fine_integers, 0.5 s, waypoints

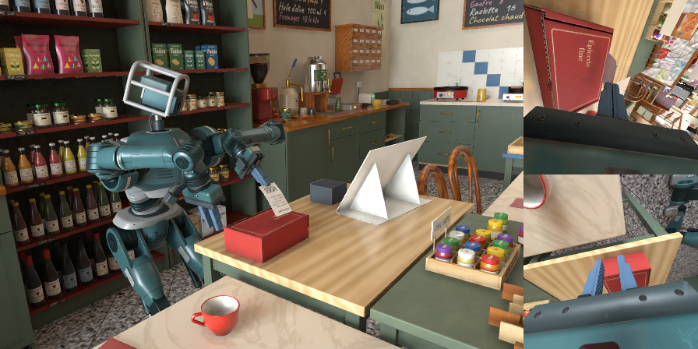R 597 -247 151, 1 31 -95, -100 0 -1, 24. L 542 34 189, 76 -6 -64, 64 0 77, 0. Base. Camera 1383 -932 544, -64 73 -24, 75 65 -4
59668,-24737,15133,-20491,20465,3159,2357,54202,3439,18872,17058,16658,7364,0,0,0,0

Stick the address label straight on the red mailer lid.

59665,-24726,15135,-20489,20462,3162,2357,55532,-2056,18489,16990,16895,7801,23,0,2,0
